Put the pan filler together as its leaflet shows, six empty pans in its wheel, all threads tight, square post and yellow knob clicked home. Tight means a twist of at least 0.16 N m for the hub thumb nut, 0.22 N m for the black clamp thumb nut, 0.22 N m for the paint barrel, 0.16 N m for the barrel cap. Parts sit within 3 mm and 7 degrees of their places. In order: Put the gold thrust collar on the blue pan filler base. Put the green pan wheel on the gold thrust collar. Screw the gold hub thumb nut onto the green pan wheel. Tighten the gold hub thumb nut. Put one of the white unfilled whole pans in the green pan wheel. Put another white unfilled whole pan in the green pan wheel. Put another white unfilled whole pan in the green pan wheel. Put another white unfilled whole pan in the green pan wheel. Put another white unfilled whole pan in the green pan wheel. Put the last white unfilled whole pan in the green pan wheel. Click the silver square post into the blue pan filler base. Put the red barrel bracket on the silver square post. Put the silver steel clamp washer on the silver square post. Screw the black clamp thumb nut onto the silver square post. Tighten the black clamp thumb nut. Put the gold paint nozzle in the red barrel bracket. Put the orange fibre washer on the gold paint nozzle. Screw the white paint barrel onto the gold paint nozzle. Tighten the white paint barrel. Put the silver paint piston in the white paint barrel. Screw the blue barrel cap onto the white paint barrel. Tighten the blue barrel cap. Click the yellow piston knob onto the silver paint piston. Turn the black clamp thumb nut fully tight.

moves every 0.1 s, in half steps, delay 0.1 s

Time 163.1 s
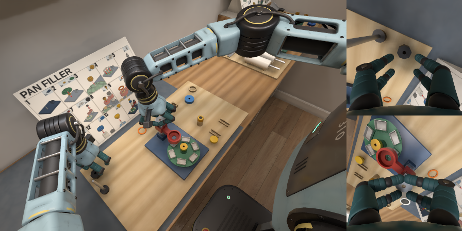C553 R486622335517598505402517503000t519493608i519507608m481511608r481487611e549555353 L430639304500600500406500533041t518529631i519471631m481471631r481529631e465575236

R504510501
R504508501
R504508501
hold
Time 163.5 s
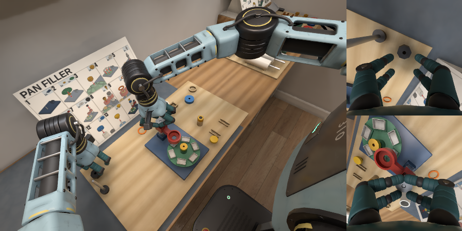C553 R485624335517598505402517503000t519493608i519507608m481511608r481487611e549556353 L430639304500600500406500533041t518529631i519471631m481471631r481529631e465575236

hold
hold
R504508499
R504516499
R504518499
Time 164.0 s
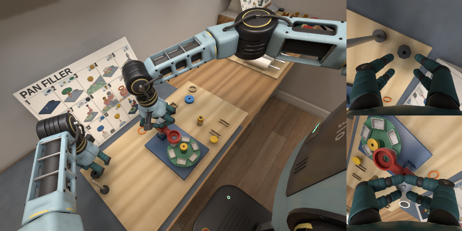C553 R485625335517598505402517503000t519493608i519507608m481511608r481487611e549556352 L430639304500600500406500533041t518529631i519471631m481471631r481529631e465575236

R502514500
hold
hold
R504500499
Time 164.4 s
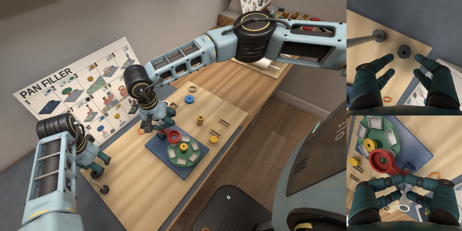C553 R485628335517598505402517503000t519493608i519507608m481511608r481487611e549558352 L430639304500600500406500533041t518529631i519471631m481471631r481529631e465575236

hold
hold
hold
R504498501t500499500i500500499r500504496 L498502500500478500500
